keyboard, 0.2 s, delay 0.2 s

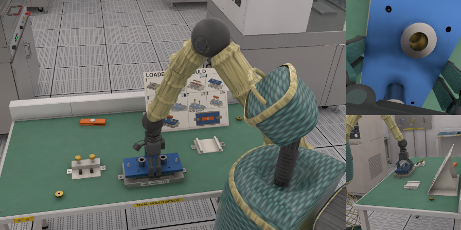R -54 1072 1206, 0 100 1, -19 -1 98, 110. Base. Camera 1122, 2 56 83, 100 -3 0

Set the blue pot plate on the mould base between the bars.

> a1 f4 z2
